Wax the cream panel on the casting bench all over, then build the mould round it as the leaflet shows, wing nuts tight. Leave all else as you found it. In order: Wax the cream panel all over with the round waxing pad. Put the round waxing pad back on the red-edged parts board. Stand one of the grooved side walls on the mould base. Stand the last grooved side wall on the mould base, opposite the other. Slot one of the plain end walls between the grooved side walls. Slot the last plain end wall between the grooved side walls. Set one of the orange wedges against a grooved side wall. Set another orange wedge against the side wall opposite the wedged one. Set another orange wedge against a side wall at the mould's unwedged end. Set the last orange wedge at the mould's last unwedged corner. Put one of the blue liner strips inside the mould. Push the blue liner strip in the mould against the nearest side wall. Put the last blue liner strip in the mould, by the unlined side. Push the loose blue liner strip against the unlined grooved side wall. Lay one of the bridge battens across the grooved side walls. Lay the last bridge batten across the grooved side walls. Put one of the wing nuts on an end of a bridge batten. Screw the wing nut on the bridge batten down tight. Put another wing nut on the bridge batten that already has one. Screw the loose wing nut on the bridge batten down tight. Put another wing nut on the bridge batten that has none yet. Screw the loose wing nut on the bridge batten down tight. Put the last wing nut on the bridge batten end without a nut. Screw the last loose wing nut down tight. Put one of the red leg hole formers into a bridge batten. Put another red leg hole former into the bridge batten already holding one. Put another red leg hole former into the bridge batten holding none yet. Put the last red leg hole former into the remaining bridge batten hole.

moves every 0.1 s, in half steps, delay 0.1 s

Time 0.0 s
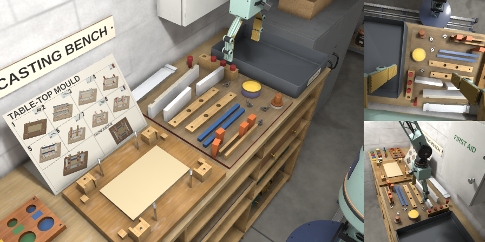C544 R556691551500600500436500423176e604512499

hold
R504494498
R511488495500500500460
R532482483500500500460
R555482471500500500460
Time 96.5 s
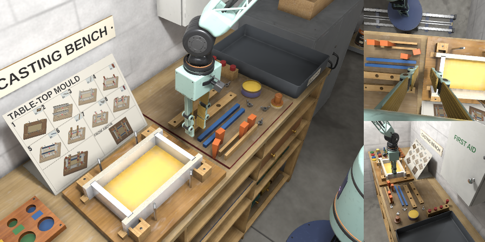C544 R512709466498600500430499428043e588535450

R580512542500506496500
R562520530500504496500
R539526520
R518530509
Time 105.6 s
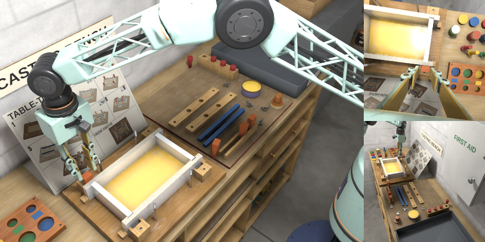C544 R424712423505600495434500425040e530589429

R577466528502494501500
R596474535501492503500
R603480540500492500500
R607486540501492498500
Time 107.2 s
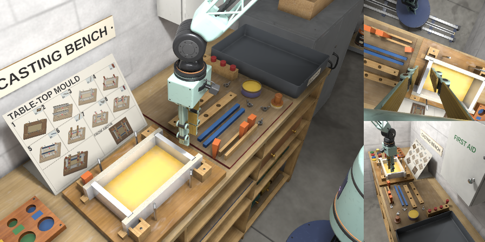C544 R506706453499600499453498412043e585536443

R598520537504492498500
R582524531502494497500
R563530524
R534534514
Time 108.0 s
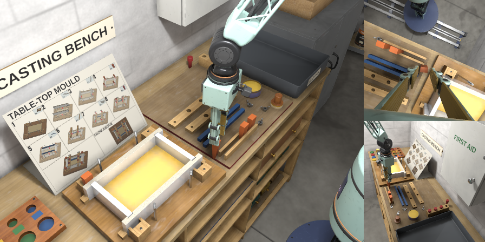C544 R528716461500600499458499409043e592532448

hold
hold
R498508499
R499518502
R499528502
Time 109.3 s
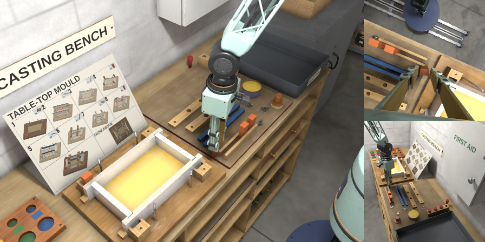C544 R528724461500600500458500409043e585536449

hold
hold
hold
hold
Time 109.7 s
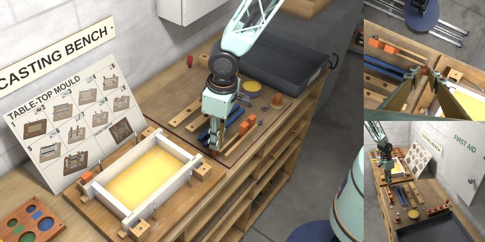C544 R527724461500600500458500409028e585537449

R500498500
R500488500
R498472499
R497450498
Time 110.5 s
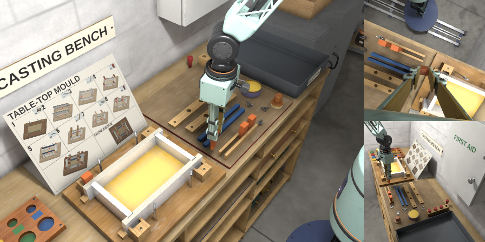C544 R524708459499600501457500410028e594531446

R419444448500508500500
R412460441499508502500
R411468436500508504500
R413476428500510504500
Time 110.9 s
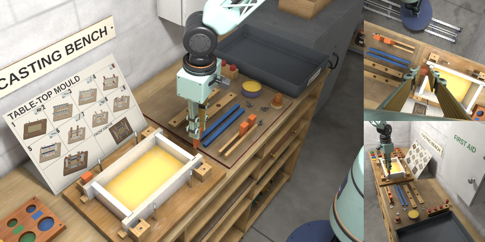C544 R508697449500600502452502412028e594531440

R417482423500510504500
R419488419500510504500
R424490415498510506500
R430496410498510506500
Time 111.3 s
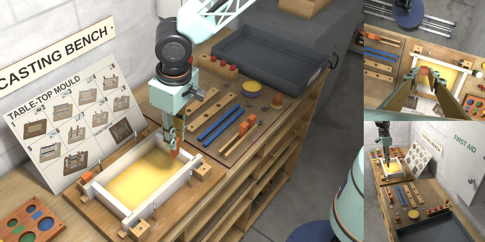C544 R491693433499600503446502416028e585535432

R433498407498510506500
R438504403500510504500
R442508401500510504500
R449512398500510504500
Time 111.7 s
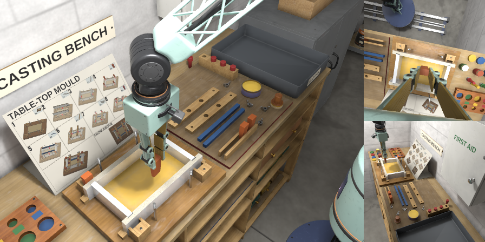C544 R478693414498600505440502420028e577540423

R454516397498508506500
R459522398498508506500
R467530403498506506500
R475536424498504503500
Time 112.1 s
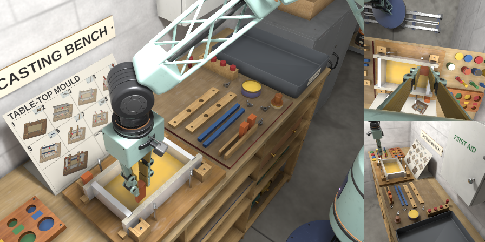C544 R468696393496600506435502424028e570547411

R486540448
R493540474
R498536492
R500526500
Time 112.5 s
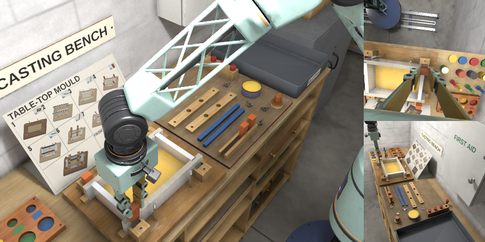C544 R466704384495600506434501425028e565553404

R501514503
hold
R500502500
hold
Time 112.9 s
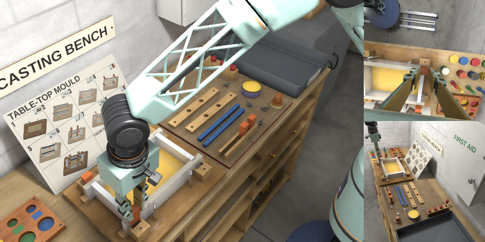C544 R466707384494600505434500425028e563553404

R500500500
hold
hold
hold
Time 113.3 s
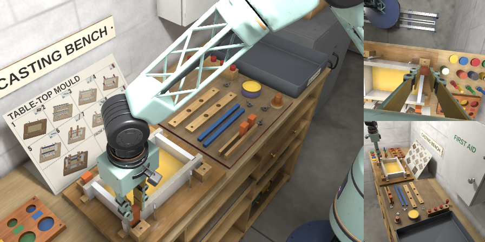C544 R466707384494600505434500425028e563554404

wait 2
R501506503
R501516503501500503500
R501526503
R500530500
R499536502
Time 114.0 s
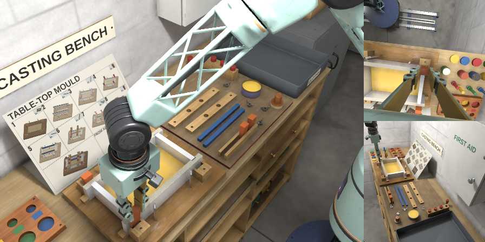C544 R466709385493600505434500425028e563554404

R496550502
R496562502
R496560502
R498554503
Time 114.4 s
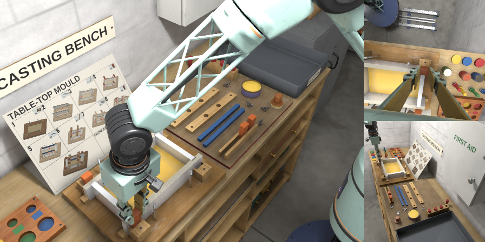C544 R466714385494600506434500425028e560556403

R499546502
R499538502
R500532500
hold
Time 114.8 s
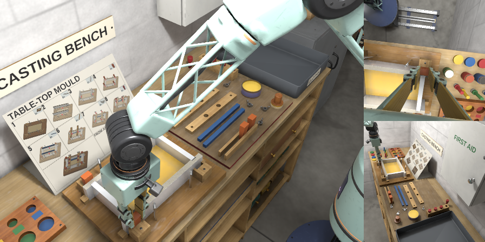C544 R465718385493600505434500425028e558558403

hold
R500522500
R500512500
R500504500
R501496498500500500511
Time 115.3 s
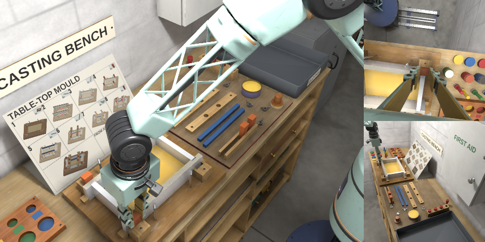C544 R465718385494600505434500425028e559558403

R501494498
hold
hold
R499498502
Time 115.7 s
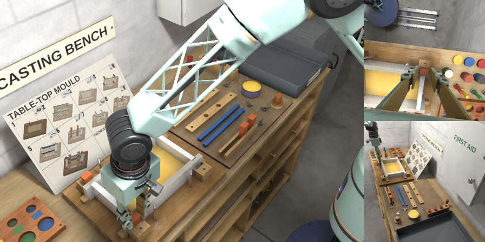C544 R465717385494600505434500425040e559558403

R500488500
R502476501
R507464507
R516458520
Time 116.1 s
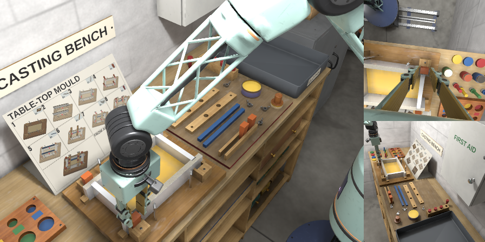C544 R466714385493600505434500425040e560557404

R535464539
R553470558500500500496
R568478572
R572482580
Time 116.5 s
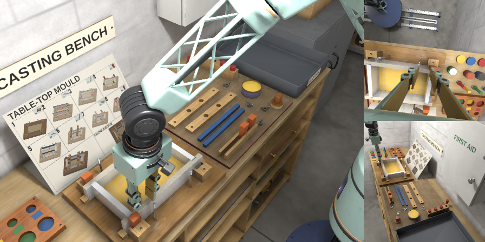C544 R474707394492600505434499425039e568549408

R576488582501498498500
R576490582
R576492582504500498500
R575496584
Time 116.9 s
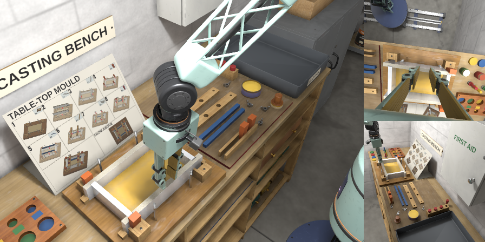C544 R489704411491600504435498424036e579539418

R576496582
R576498585
R576500585504500498500
R576500582
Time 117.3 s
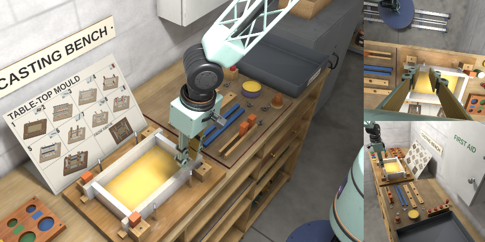C544 R505704428491599505435498424036e590532426

R576500582
R575502584504498498500
R576506585
R576506582
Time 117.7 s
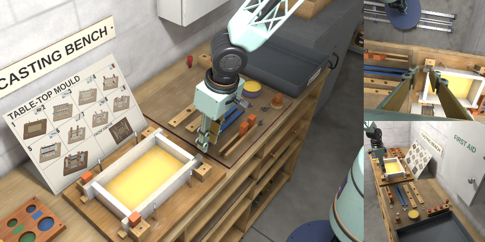C544 R520704444490599505436498424036e600527435

R575506584
R575508584
R575510584
R574512581506500499500
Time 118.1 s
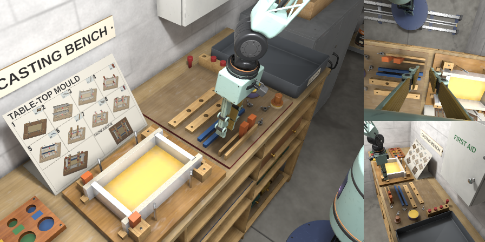C544 R536705461490599505436497423036e608524443

R574516581
R573520578
R558524566
R542526549
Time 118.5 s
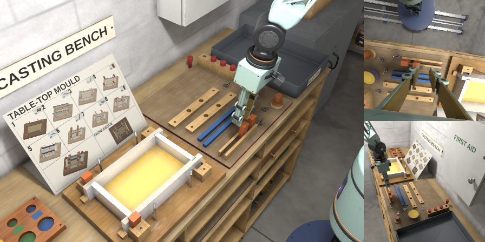C544 R550709477489599506436497423036e615523451

R523530527
R510530511
R501524503
R499514502
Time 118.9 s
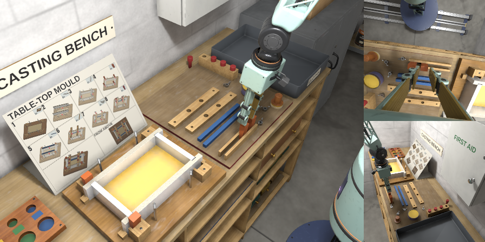C544 R555715482490599507436499423036e612524456

hold
R498502499
hold
hold
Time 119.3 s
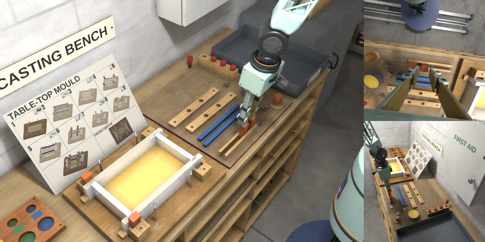C544 R555716482490599507436500423036e610525456

hold
hold
hold
R500502500
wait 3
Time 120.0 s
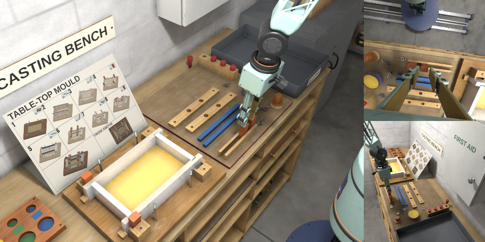C544 R555716482491599508436500423036e609525456

R500508500
R500516500
R500526500
R500530500
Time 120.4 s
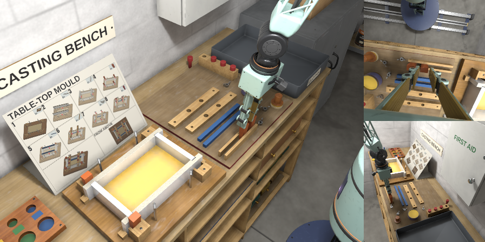C544 R555718482491599508436500423036e608526457

R500528500
R500520500
hold
R500502500
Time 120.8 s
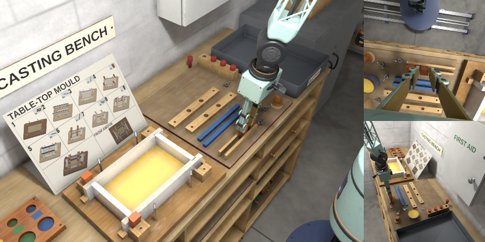C544 R555723482491599508436500423036e602529459

hold
R500500500501500498487
hold
R500500500
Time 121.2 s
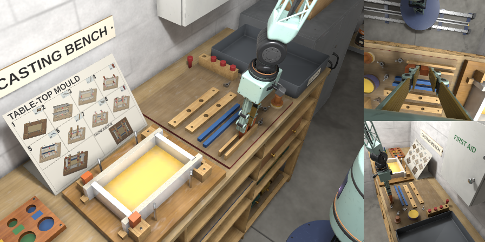C544 R555723482491599508436500423031e602529459

hold
hold
hold
R500498500
R500488500
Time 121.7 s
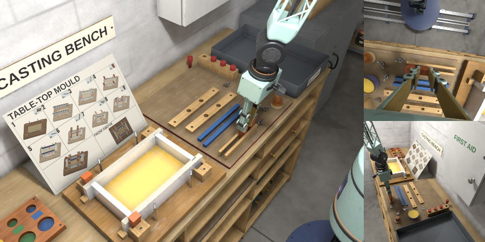C544 R555723482491599508436500423028e601529459

R500472500
R496450500
R487434499
R460428496498500499500
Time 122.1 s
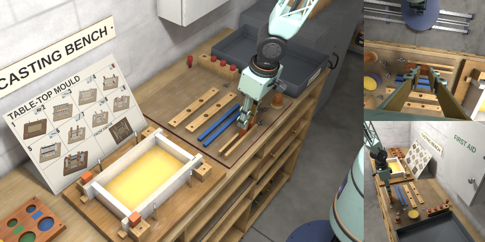C544 R554718482491599508436500423028e607526457

R433432493
R407444493497500498500
R394456491497502498500
R387468491
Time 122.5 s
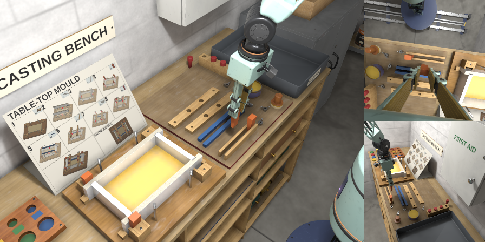C544 R543704481492599507435501424028e613523452

R386476489497500501500
R386482489497500501500
R383486489
R382490491497500501500
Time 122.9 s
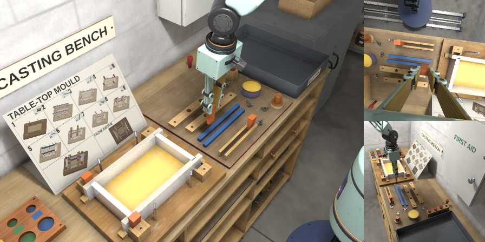C544 R520698479495600506435501424028e602528451

R382494491
R383500489496502502500
R385504490
R387510491498500503500
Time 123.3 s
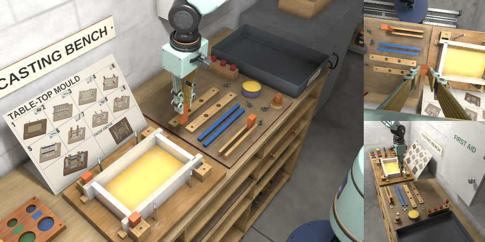C544 R496696477498600504434501425028e586536452

R392516490499500502500
R413524492
R438532496
R469536499
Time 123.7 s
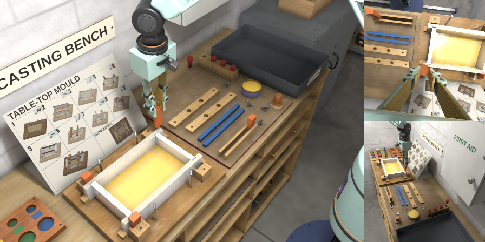C544 R475699475500600503434502425028e570547452

R490534501
R500528500
R501516498
hold
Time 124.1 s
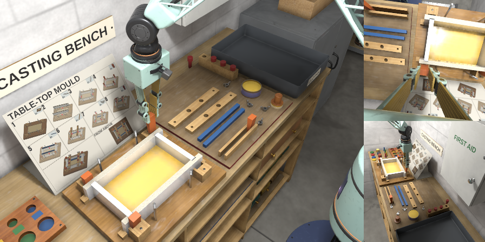C544 R471705475497600503434501425028e566550453

hold
hold
R502508501
R502516501
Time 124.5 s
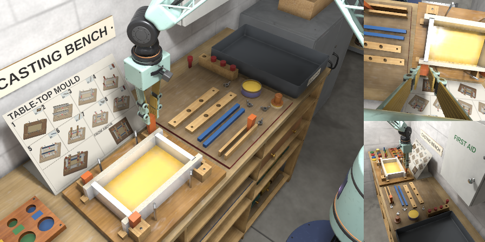C544 R471706474497600503434500425028e566550453

R500526500
R500530500
R503538499
R504554498
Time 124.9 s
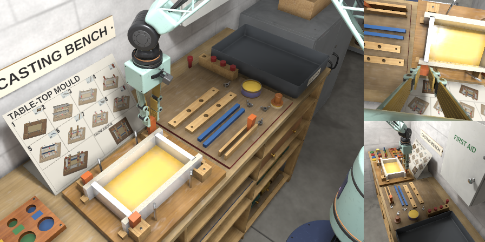C544 R471709475497600503434500425028e564552453

R505558496
R504554498
R500548500
R500542500
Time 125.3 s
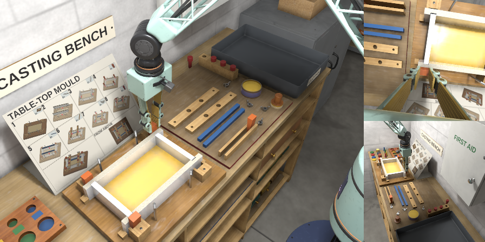C544 R472716474497600503434500425028e562554453

R499534502
hold
hold
R499522502
R499514502
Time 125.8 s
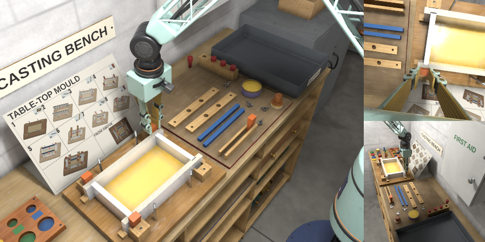C544 R472717474497600503434500425028e560555454

R499504502
R499496502500500500511
R499494502
hold
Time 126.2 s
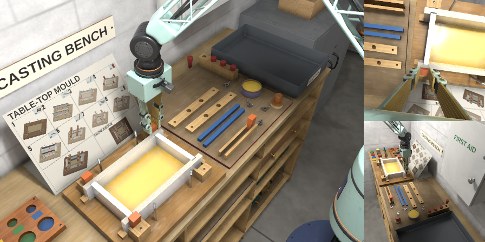C544 R472717474497600503434500425028e561555454

hold
R500498500
R500488500
R502476501
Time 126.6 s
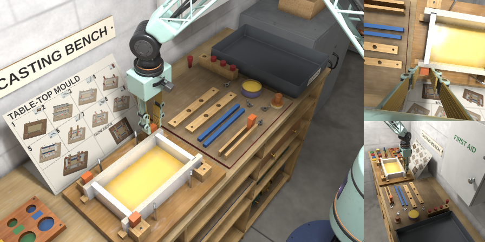C544 R472716474497600503434500425040e561554454

R512464503
R527462506500500500503
R559464512
R586474517
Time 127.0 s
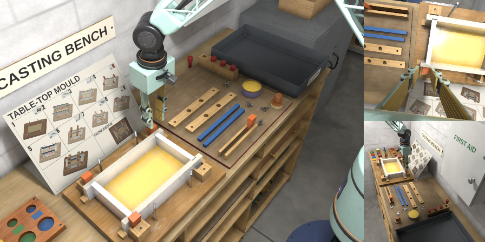C544 R475709475497600503434500425040e566550453

R606480523498500499500
R612486522
R615492524499498494500
R615494524
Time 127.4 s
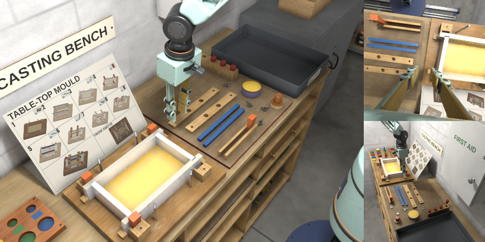C544 R497706479496600502434499425043e580540455

R614496523
R616498522499500494500
R615502524
R614506526499500494500
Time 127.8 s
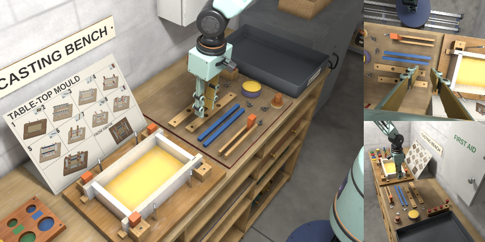C544 R520705484496600502435499424043e595532457

R615508524499500494500
R616508522500498493500
R615514524500498493500
R611518524
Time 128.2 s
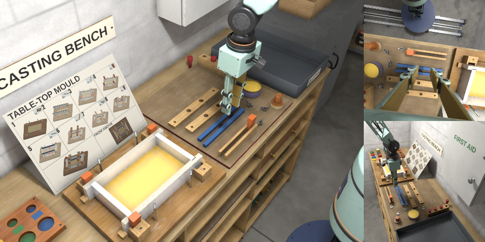C544 R544706489497600500436499423043e607527459

R594526520499500494500
R574530514
R541534510
R518534505
